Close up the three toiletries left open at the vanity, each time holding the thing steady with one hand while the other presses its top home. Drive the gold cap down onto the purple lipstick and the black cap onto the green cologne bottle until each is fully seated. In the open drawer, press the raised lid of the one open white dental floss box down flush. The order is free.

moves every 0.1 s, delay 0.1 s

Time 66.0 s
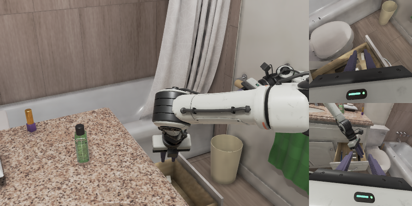C527 R558641514412542477474500597062e680611489 L512685511495584554600500508028e508583415

L499476500
L500488500
hold
hold
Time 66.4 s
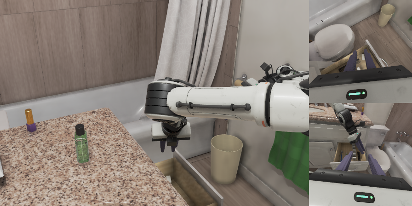C527 R558641514413542477474500597062e680611489 L511679511496584554600500508028e506580413

hold
hold
hold
hold
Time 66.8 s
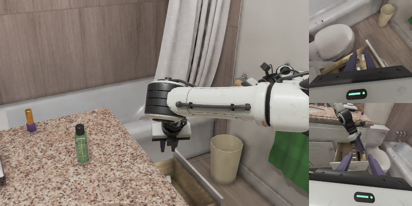C527 R558641514413542477474500597062e680611489 L511679511496584554600500508028e506580413

hold
hold
hold
hold
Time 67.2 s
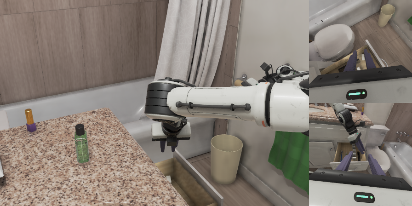C527 R558641514413542477474500597062e680611489 L511679511496584554600500508028e506580413

done
